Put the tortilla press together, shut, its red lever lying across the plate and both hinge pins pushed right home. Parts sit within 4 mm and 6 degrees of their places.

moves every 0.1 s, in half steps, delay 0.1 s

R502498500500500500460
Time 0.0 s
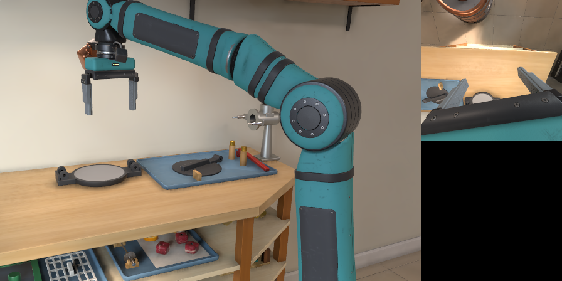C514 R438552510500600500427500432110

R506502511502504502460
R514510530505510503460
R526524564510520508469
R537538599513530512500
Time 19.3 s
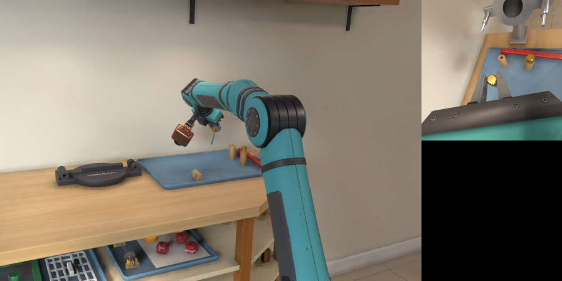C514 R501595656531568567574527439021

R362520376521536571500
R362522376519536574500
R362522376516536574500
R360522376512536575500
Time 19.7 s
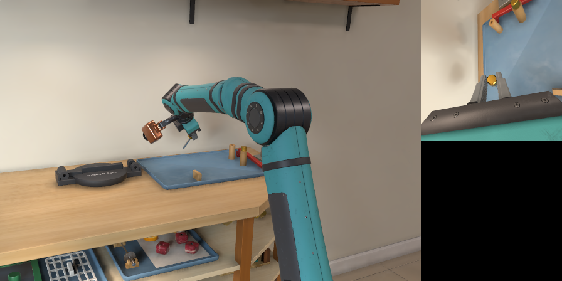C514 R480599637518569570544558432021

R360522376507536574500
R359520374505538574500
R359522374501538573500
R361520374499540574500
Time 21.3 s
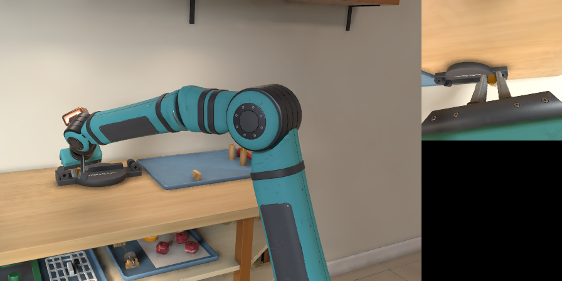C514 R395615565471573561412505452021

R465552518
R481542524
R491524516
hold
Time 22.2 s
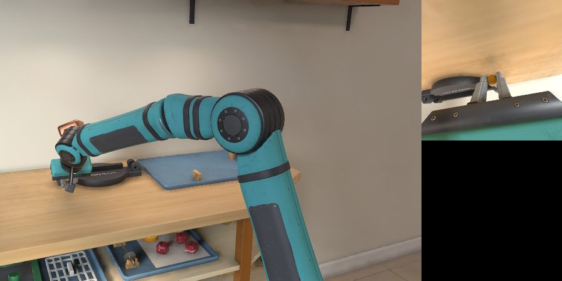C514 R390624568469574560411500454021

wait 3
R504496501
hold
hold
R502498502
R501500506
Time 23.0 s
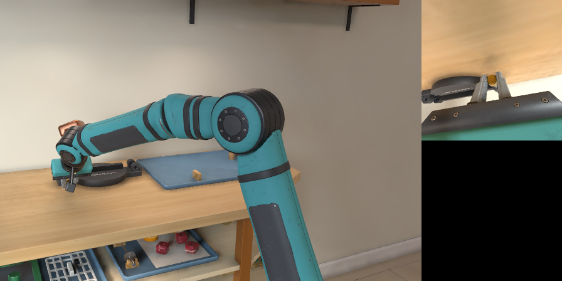C514 R390624569469574560411500454021

R498502511
R497500513
R495498513
R495498513
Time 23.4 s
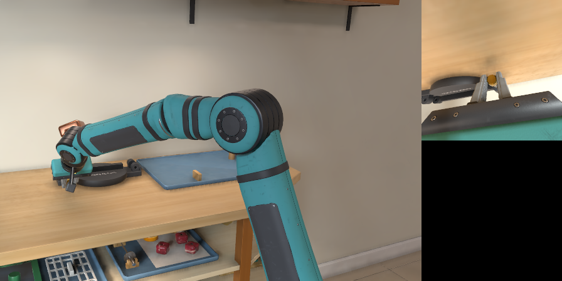C514 R390624570469574560411500454021

R495498513
R495498513
R495496513
R495496513
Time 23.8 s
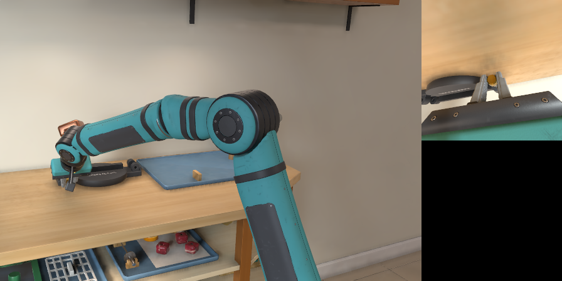C514 R389624572469574560411500454021

R495496513
R495496513
R497496513
R495496513
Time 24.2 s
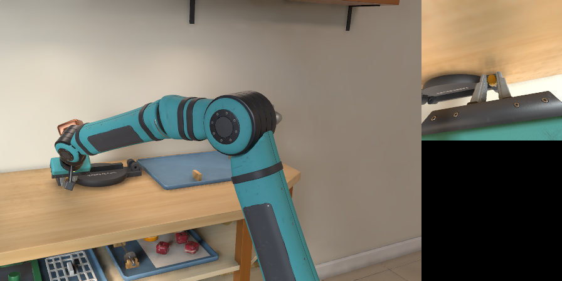C514 R387624574469574560411500454021

R495496515
R495496515
R495496515
R497496513
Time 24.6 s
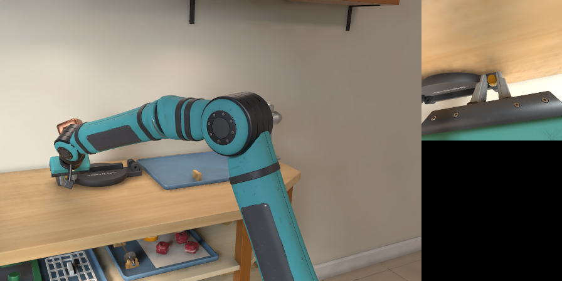C514 R386624577469574560411500454021

R497496513
R497496513
R495496515
R495496515
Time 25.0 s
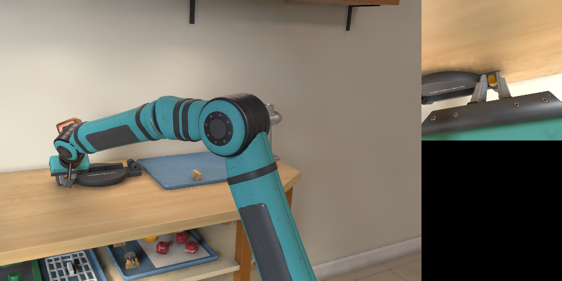C514 R385624578469574560411500454021

R495496515
R497496515
R497496513
R495496513
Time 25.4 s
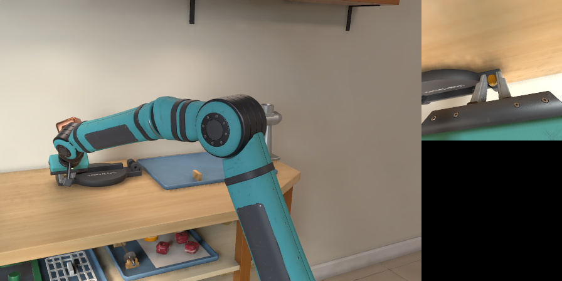C514 R384624581469574560411500454021

R495496515
R495496515
hold
R499496506
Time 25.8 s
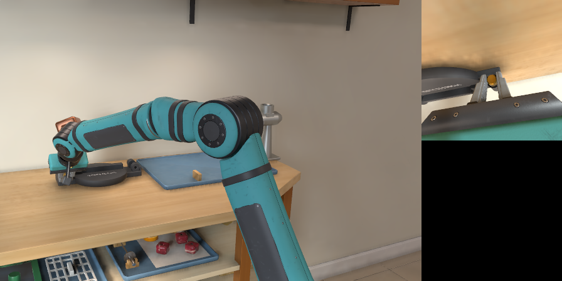C514 R383624583469574560411500454021

hold
hold
R502496500
hold
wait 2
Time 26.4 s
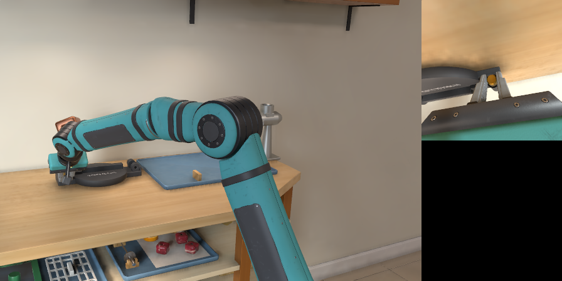C514 R383624583469574560411500454021

hold
hold
R502496500
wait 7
R502496500500500500529
hold
hold
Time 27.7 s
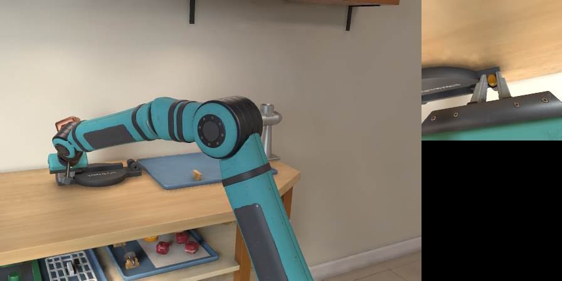C514 R383624583469574560411500454037

hold
hold
hold
R509480486500500502478
R521460471
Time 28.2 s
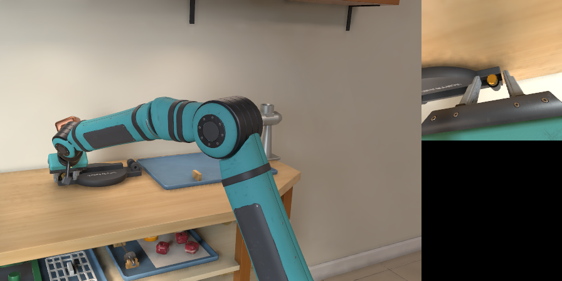C514 R383624583469574560411500454035

R539430453
R562414446
R593418468502500502500
R625434501505500503500
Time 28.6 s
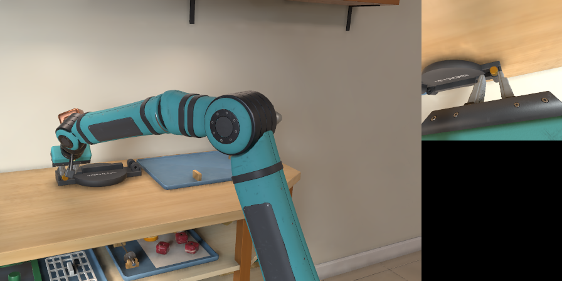C514 R391613576468573561411500454028

R645460537507500503500
R654478562507500503500
R659488575507502503500
R659492579509502504500
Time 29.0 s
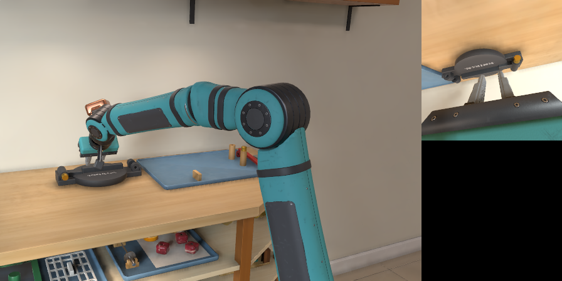C514 R413608583467570563411500454028

R660492581509502504500
R660492581509500504500
R660492581509500504500
R660494581
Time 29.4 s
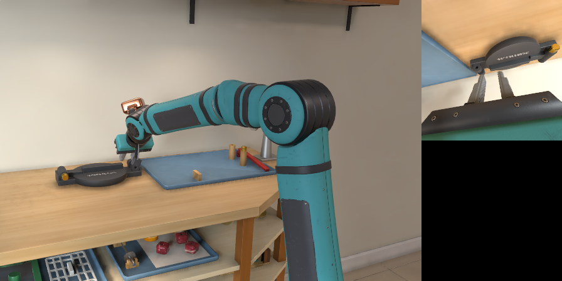C514 R438607596465567566411499454028

R658492581509502502500
R658494581509502502500
R658494581509502504500
R660494581509500504500
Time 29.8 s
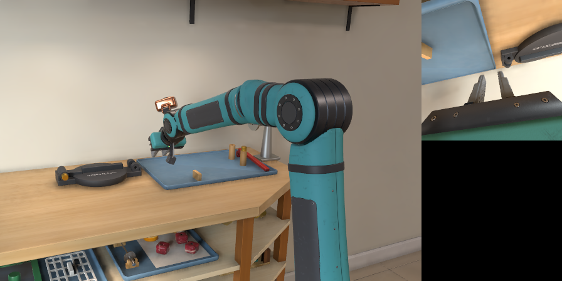C514 R463607609464563569411499454028

R660492581509500504500
R660492581509500504500
R659492579509502502500
R658494580509502502500
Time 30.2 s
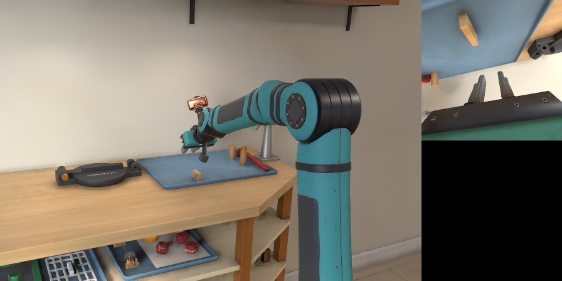C514 R487606621462559571411499454028

R658492580509502502500
R658492581509502504500
R658492581509500504500
R658494580509500504500
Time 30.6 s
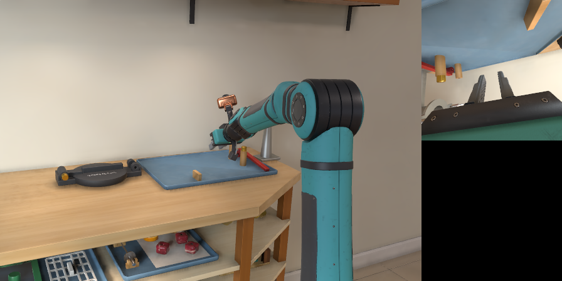C514 R512605634461555574411499454028

R658492580511500502500
R655494578511502502500
R648498573509502502500
R632508566507502503500
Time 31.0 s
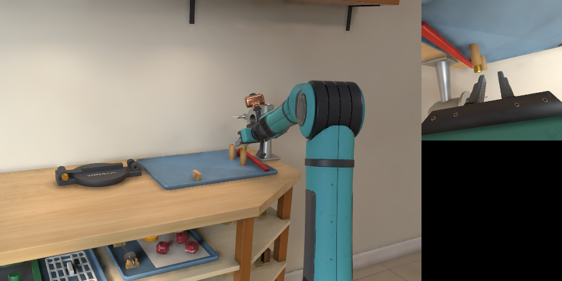C514 R536605647460551576411500454028

R598530549507500503500
R561550530
R531556512
R513550503
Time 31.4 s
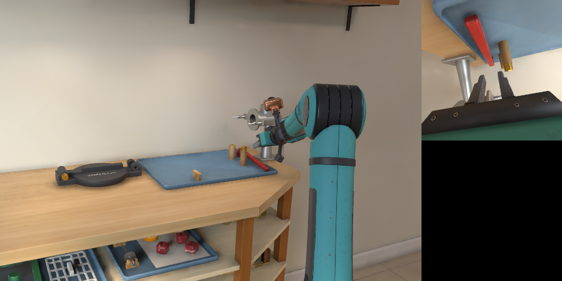C514 R549611653460549577411500454028

R504530499
R502514498
hold
hold
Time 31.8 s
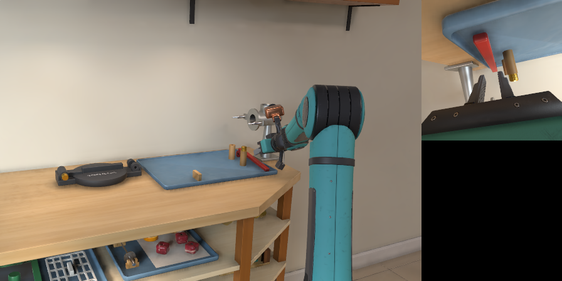C514 R550616653460549578411500454028

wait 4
R497496496
hold
hold
R499496496
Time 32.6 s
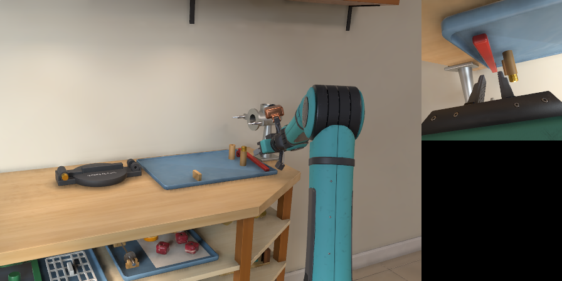C514 R549616653460549578411500454028

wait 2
R498510498
R496522499
R496536499
R498540498498502500500
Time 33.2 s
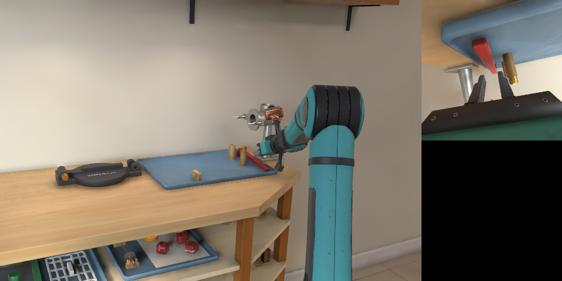C514 R549619653460549578411500454028

R500538498
R500532498
R500520498500500500500
hold
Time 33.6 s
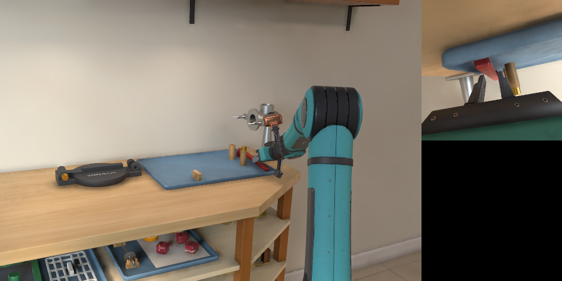C514 R549625653460549578411499455028

hold
hold
hold
R500496498500500500472
hold
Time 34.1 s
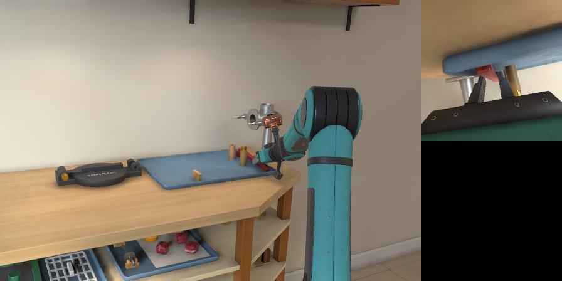C514 R549625653460549578411499455020

hold
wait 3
R501478494
R502460491
R504436489
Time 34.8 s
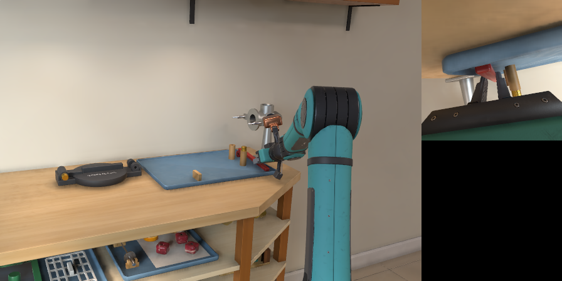C514 R549624653460550577411499455019

R505422487
R505416487
R507418486
R506428489504500501500
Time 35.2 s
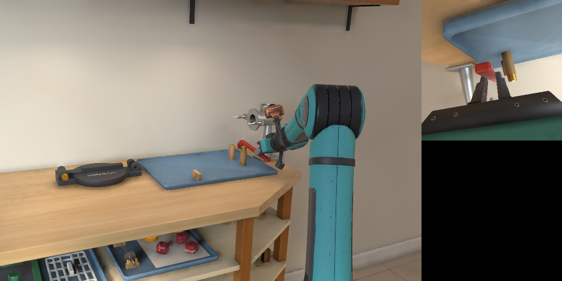C514 R550612652460550577411499455019

R504444491
hold
R501478496
hold
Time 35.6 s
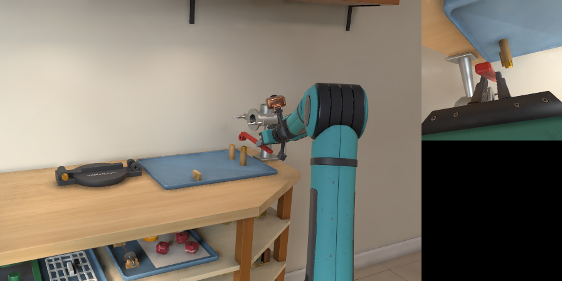C514 R550606651460549577411500455019

hold
hold
hold
R481492488
R458488474
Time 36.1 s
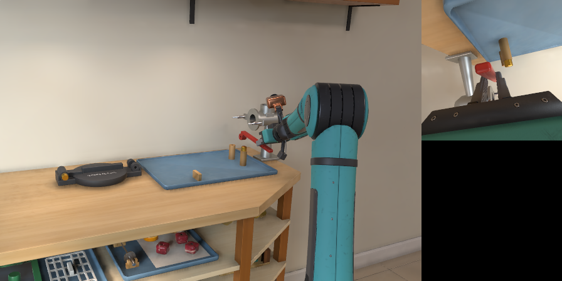C514 R550606651460549577411500455019

R422484459502506500500
R395482448500512500500
R385484450500518500500
R388488454500522500500
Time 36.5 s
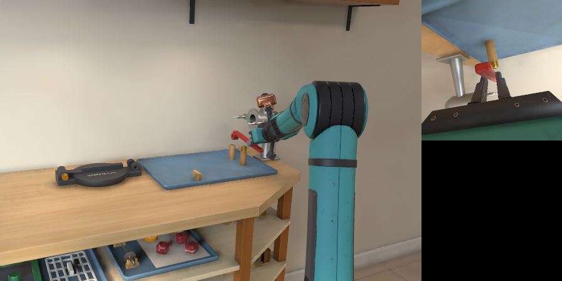C514 R536604644465550579409500460019

R404490463500524500500
R420492470500522500500
R434490477500520502500
R443492481500518502500
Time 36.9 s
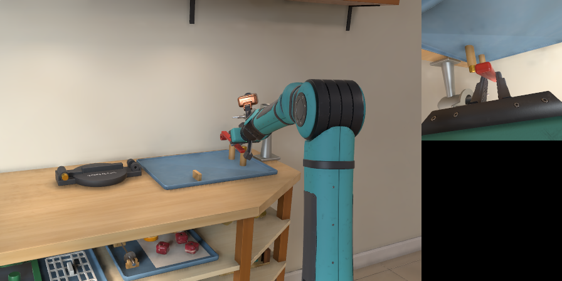C514 R523604639476551582404500472019

R450492484500516502500
R454490483502514500500
R454492483502514500500
R449492482500516500500
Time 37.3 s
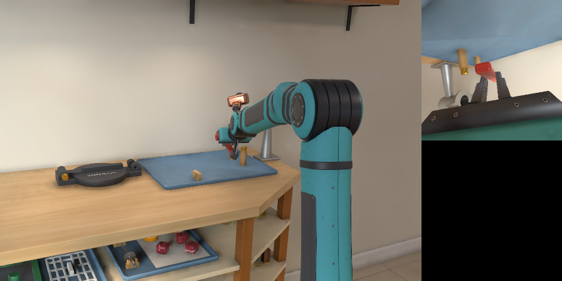C514 R515603637483552584402500480019

R445494481500518502500
R438492478500522502500
R422492471500528500500
R403490465500536500500
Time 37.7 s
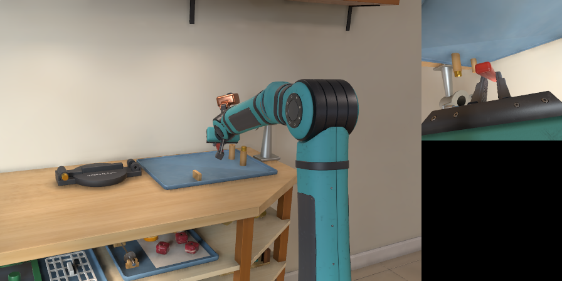C514 R506604634492553584400499491019

R381490457500542500500
R364490453500548500500
R352492449500552500500
R346490446498554500500
